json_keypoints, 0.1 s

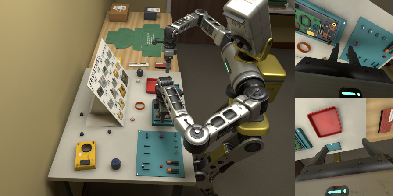R 363 -270 124, 1 0 -100, 1 -100 0, 110. L 398 118 79, 0 -1 -100, -19 98 -1, 28. Base. Camera 476 947 942, 0 -75 -67, -100 -3 4
{"right": {"points": [361.8, -270.3, 244.2, 361.9, -205.4, 124.1, 363.1, -335.4, 124.3]}, "left": {"points": [397.2, 119.1, 198.6, 393.2, 141.9, 78.5, 402.0, 95.0, 78.8]}, "base": [0.0, 0.0, 0.000]}

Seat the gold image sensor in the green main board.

{"right": {"points": [361.8, -270.1, 244.0, 361.9, -205.4, 123.9, 363.0, -335.4, 124.2]}, "left": {"points": [396.0, 159.6, 181.6, 389.9, 182.5, 61.6, 402.2, 136.4, 61.6]}, "base": [0.1, 0.0, 0.000]}
